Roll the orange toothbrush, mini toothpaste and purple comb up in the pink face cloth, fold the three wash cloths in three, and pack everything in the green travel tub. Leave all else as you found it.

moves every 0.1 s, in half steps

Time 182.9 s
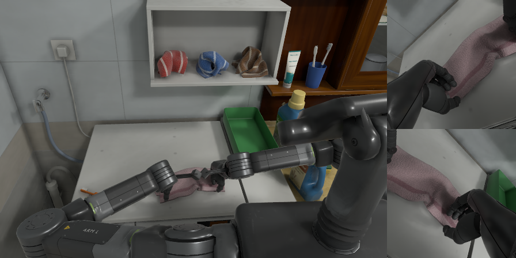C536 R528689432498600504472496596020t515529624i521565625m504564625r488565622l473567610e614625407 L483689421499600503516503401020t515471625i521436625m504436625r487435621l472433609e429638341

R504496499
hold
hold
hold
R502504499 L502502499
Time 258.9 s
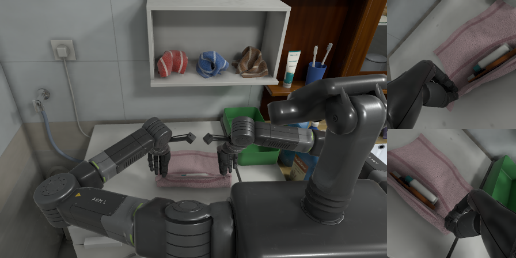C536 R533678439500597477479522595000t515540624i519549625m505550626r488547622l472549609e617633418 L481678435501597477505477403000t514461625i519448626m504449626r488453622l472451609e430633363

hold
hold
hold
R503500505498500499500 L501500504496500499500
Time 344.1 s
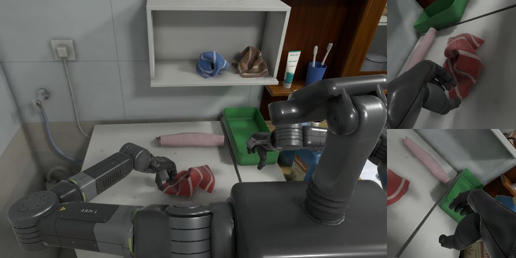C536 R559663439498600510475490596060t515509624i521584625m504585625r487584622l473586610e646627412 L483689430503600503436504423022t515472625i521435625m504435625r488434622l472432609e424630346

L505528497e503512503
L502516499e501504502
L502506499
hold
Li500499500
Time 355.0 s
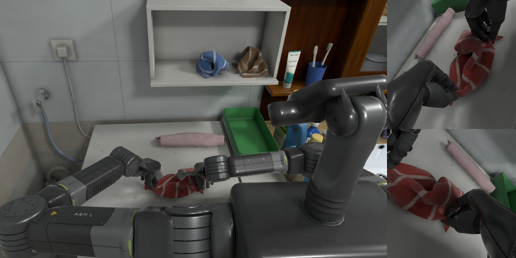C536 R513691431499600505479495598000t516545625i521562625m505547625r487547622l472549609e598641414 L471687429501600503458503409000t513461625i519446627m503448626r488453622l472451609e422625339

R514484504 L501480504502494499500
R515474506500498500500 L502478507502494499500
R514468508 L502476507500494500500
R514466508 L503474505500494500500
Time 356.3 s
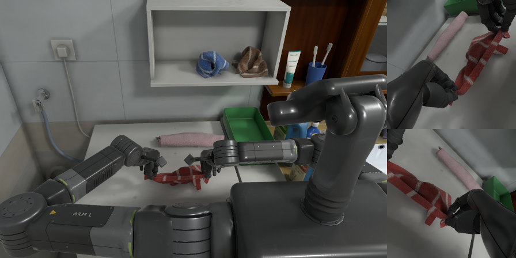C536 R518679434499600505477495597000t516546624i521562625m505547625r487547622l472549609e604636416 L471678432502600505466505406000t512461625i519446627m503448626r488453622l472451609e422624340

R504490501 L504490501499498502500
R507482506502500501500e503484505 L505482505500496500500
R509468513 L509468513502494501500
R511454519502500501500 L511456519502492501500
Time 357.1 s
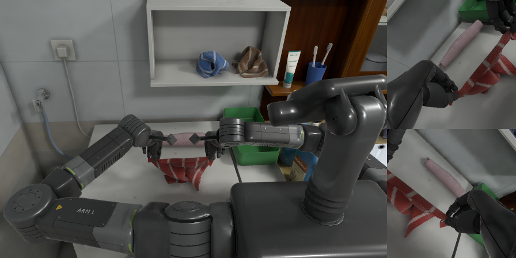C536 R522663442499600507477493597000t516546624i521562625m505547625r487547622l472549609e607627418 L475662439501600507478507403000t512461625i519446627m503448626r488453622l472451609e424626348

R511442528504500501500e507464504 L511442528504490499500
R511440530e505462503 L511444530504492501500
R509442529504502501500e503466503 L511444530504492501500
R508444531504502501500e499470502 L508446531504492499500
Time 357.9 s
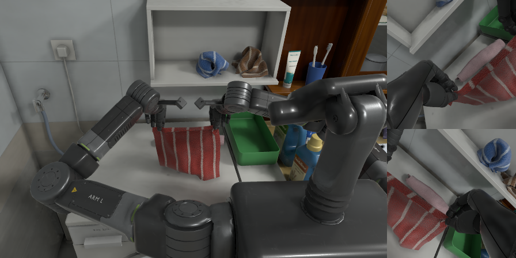C536 R524639456498599512479488597000t516546624i521562625m505547625r487547622l472549609e608614419 L477639454501599512489512401000t512460625i519446627m503447626r488453622l472451609e430626365

R507448529504500501500 L507448529504494499500
R508452527506502502500 L508452527504494499500
R506464518 L506464518504494501500e512484524
R505476512 L503476511
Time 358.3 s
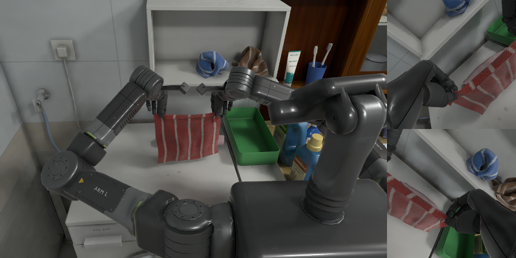C536 R525631462497599515479485597000t516546624i521562625m505547625r487547622l472549609e608609419 L478631459501599514494514401000t512460625i519446627m503447626r488453622l472451609e433623372

R503486505 L503488503
hold
hold
R503498497
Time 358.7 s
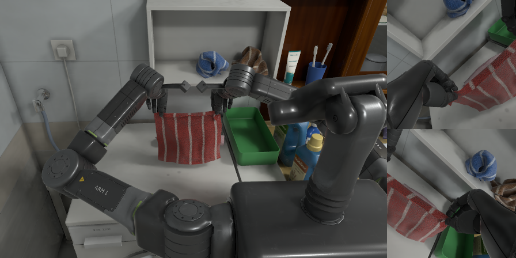C536 R525630462497599515479485597000t516546624i521562625m505547625r487547622l472549609e607608419 L478630459501599515494515401000t512460625i519446627m503447626r488453622l472451609e434622373

hold
hold
hold
hold
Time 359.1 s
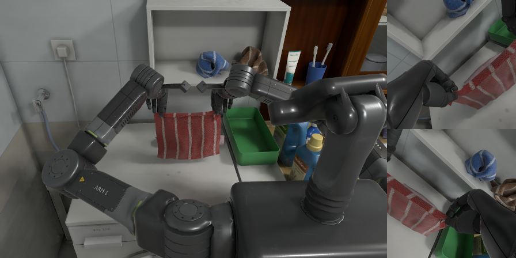C536 R525630462497599515479485597000t516546624i521562625m505547625r487547622l472549609e608608419 L478630459501599515494515401000t512460625i519446627m503447626r488453622l472451609e434622373

hold
hold
hold
hold
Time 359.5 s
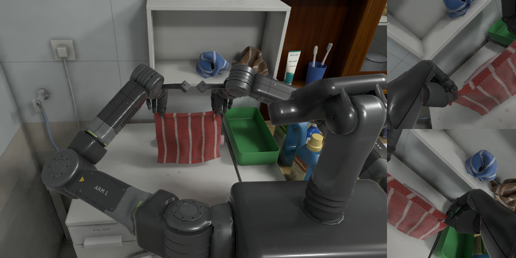C536 R525630462497599515479485597000t516546624i521562625m505547625r487547622l472549609e608608419 L478630459501599515494515401000t512460625i519446627m503447626r488453622l472451609e434622373

hold
hold
hold
hold
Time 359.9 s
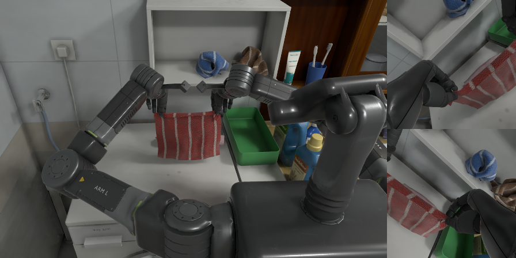C536 R525630462497599515479485597000t516546624i521562625m505547625r487547622l472549609e608608419 L478630459501599515494515401000t512460625i519446627m503447626r488453622l472451609e434622373

hold
hold
hold
hold
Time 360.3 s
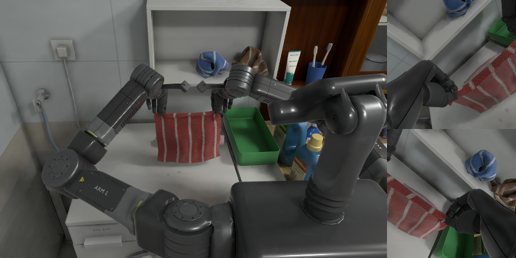C536 R525630462497599515479485597000t516546624i521562625m505547625r487547622l472549609e608608419 L478630459501599515494515401000t512460625i519446627m503447626r488453622l472451609e434622373

hold
hold
hold
hold
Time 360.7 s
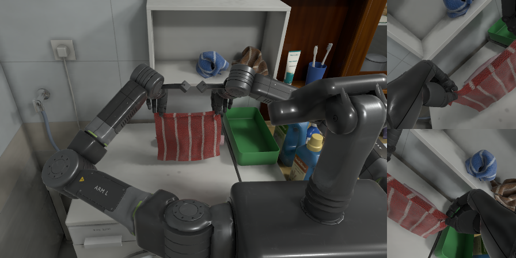C536 R525630462497599515479485597000t516546624i521562625m505547625r487547622l472549609e608608419 L478630459501599515494515401000t512460625i519446627m503447626r488453622l472451609e434622373

hold
hold
hold
hold
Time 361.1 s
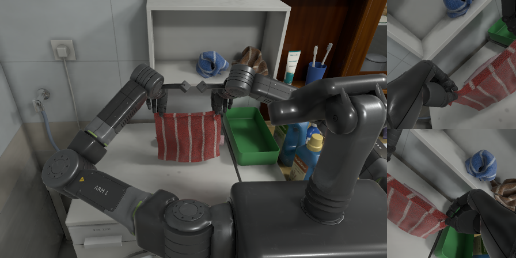C536 R525630462497599515479485597000t516546624i521562625m505547625r487547622l472549609e608608419 L478630459501599515494515401000t512460625i519446627m503447626r488453622l472451609e434622373

hold
hold
hold
hold
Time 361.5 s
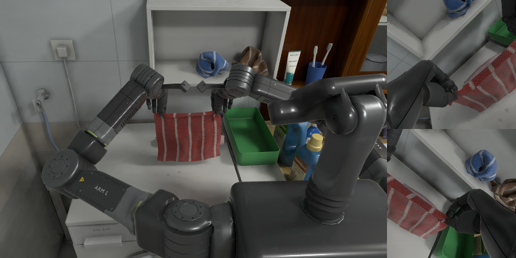C536 R525630462497599515479485597000t516546624i521562625m505547625r487547622l472549609e608608419 L478630459501599515494515401000t512460625i519446627m503447626r488453622l472451609e434622373

hold
hold
hold
hold
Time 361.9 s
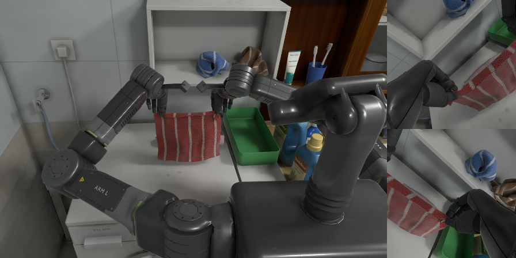C536 R525630462497599515479485597000t516546624i521562625m505547625r487547622l472549609e608608419 L478630459501599515494515401000t512460625i519446627m503447626r488453622l472451609e434622373

hold
hold
hold
hold
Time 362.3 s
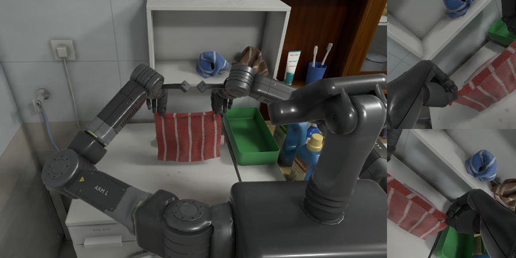C536 R525630462497599515479485597000t516546624i521562625m505547625r487547622l472549609e608608419 L478630459501599515494515401000t512460625i519446627m503447626r488453622l472451609e434622373

hold
hold
hold
hold
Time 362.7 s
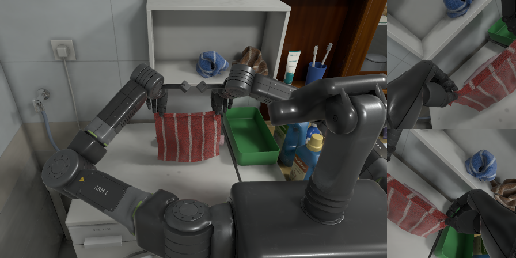C536 R525630462497599515479485597000t516546624i521562625m505547625r487547622l472549609e608608419 L478630459501599515494515401000t512460625i519446627m503447626r488453622l472451609e434622373

hold
hold
hold
hold
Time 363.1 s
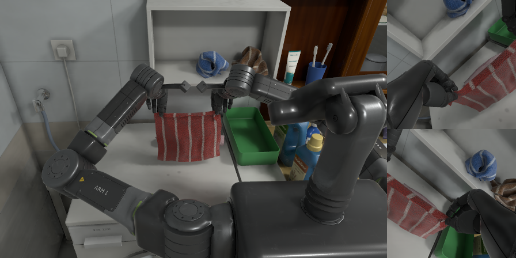C536 R525630462497599515479485597000t516546624i521562625m505547625r487547622l472549609e608608419 L478630459501599515494515401000t512460625i519446627m503447626r488453622l472451609e434622373

hold
hold
hold
R504498493 L502496492
R504498486 L504496486
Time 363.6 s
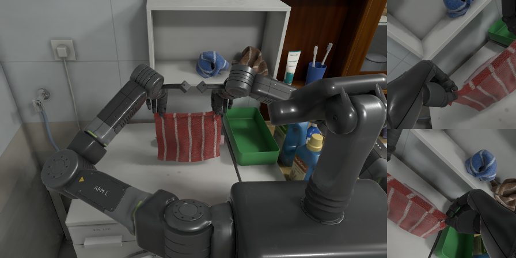C536 R525630461497599515479485597000t516546624i521562625m505547625r487547622l472549609e608608419 L478630459501599515494515401000t512460625i519446627m503447626r488453622l472451609e433622373

R504498476498500499500 L504496476498500499500
R504498468 L504498468
R503498464498500499500 L503498464498500501500
R503498464496500499500e500494500 L503498464496500501500
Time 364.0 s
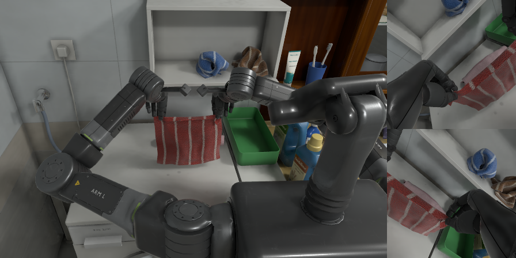C536 R525630455498599513479487597000t516546624i521562625m505547625r487547622l472549609e608609419 L479630452500599513494513401000t512460625i519446627m503447626r488453622l472451609e432622369

R505498464e500494500 L505498464
R505496464496500499500e498496499 L505498464498500501500
R506496462e496492499 L506496462498500501500
R504498462498500499500e502486499 L504496462496500501500
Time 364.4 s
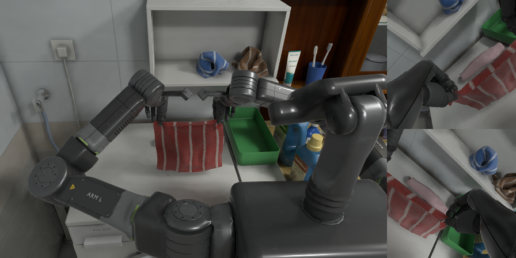C536 R526630448498599511479489597000t516546624i521562625m505547625r487547622l472549609e609607419 L479630445500599511494511401000t512460625i519446627m503447626r488453622l472451609e430621365

R503498464496500499500e505474497 L503498464
R503496464e507466496 L503496464
R505496464497500497500e503464495 L505496464496500501500i501517493
R505498466e501476496 L505498466
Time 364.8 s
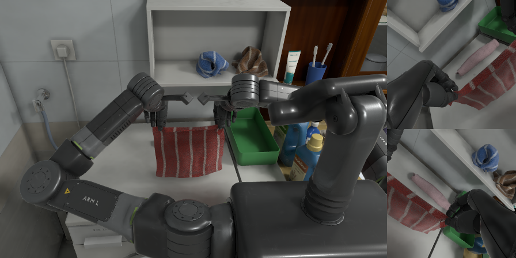C536 R527630440500600509479491597000t516546624i521562625m505547625r487547622l472549609e610601418 L480630437500600509494509401000t513460625i522447626m503447626r488453622l472451609e428620361

R505498474498500499500e499488498 L505498474
R503498482 L503498482i496514494
R503498490 L503496490
hold
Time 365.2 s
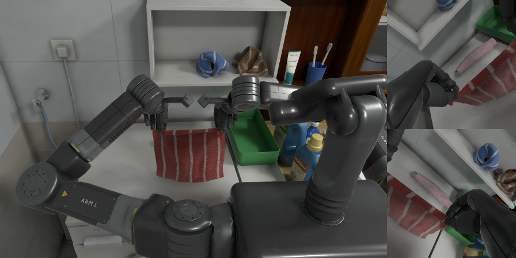C536 R527630437500600508479492597000t516546624i521562625m505547625r487547622l472549609e610600418 L480630434500600508494508401000t512459625i521448626m503447626r488453622l472451609e427620359

hold
hold
hold
hold
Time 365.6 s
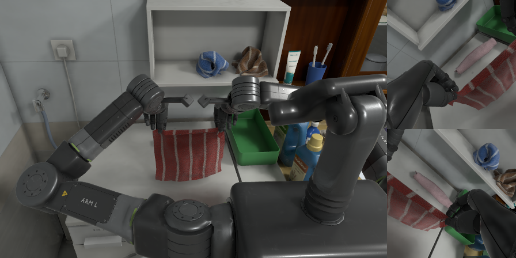C536 R527630437500600508479492597000t516546624i521562625m505547625r487547622l472549609e610600418 L480630435500600508494508401000t512459625i521448626m503447626r488453622l472451609e427620359

hold
hold
R502500501 L502502501
R503504503 L501506502
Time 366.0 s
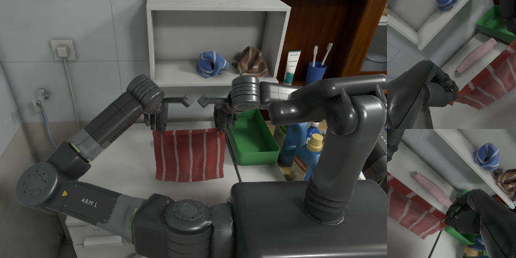C536 R527631438500600508479492597000t516546624i521562625m505547625r487547622l472549609e610600418 L480631435500600508494508401000t512459625i521448626m503447626r488453622l472451609e427620359

R502514509 L502512509
R502520515 L500518515
R503526521498500499500 L501526521498500499500
R503528530 L501530527
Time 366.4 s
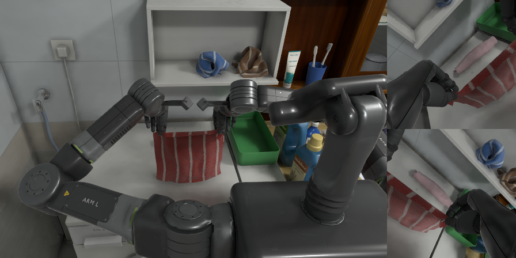C536 R526636441500600507479493597000t516546624i521562625m505547625r487547622l472549609e610603419 L480636439500600507494507400000t512459625i521448626m503447626r488453622l472451609e427622360

R501530535498500501500 L501530535498500501500
R501528537496500501500 L501528537498500501500
R502528540 L500528539496500501500
R500526539498500499500 L500526539
